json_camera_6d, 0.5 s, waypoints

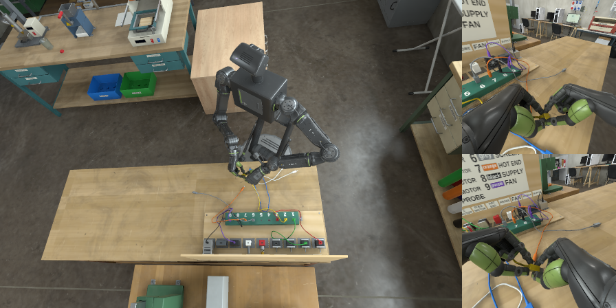R 71 128 1525, 64 65 40, -64 74 -19, 0, tips 14 36 125, 16 58 126, 7 44 67, -9 40 59, -21 40 53. L 86 131 1501, -39 2 92, 55 -79 25, 1, tips 14 -34 124, 17 -55 126, 7 -44 65, -10 -42 58, -22 -41 53. Base. Camera 1492, -15 -43 -89
{"right": {"position": [0.071, 0.128, 1.525], "rotation": [0.418, 0.132, -0.899, -0.641, 0.744, -0.188], "gripper": 0.000, "thumb": [0.014, 0.036, 0.125], "index": [0.016, 0.058, 0.126], "middle": [0.007, 0.044, 0.067], "ring": [-0.009, 0.040, 0.059], "little": [-0.021, 0.040, 0.053]}, "left": {"position": [0.086, 0.131, 1.501], "rotation": [-0.736, -0.607, -0.299, 0.554, -0.794, 0.249], "gripper": 0.001, "thumb": [0.014, -0.034, 0.124], "index": [0.017, -0.055, 0.126], "middle": [0.007, -0.044, 0.065], "ring": [-0.010, -0.042, 0.058], "little": [-0.022, -0.041, 0.053]}, "base": [0.000, 0.000, 0.000]}

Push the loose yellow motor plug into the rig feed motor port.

{"right": {"position": [0.071, 0.128, 1.525], "rotation": [0.418, 0.133, -0.899, -0.641, 0.744, -0.188], "gripper": 0.000, "thumb": [0.017, 0.055, 0.118], "index": [0.019, 0.041, 0.119], "middle": [0.007, 0.044, 0.063], "ring": [-0.009, 0.041, 0.057], "little": [-0.021, 0.041, 0.051]}, "left": {"position": [0.085, 0.131, 1.502], "rotation": [-0.731, -0.608, -0.310, 0.557, -0.794, 0.243], "gripper": 0.012, "thumb": [0.014, -0.026, 0.124], "index": [0.016, -0.065, 0.125], "middle": [0.007, -0.044, 0.067], "ring": [-0.010, -0.042, 0.060], "little": [-0.022, -0.041, 0.055]}, "base": [0.000, 0.000, -0.001]}
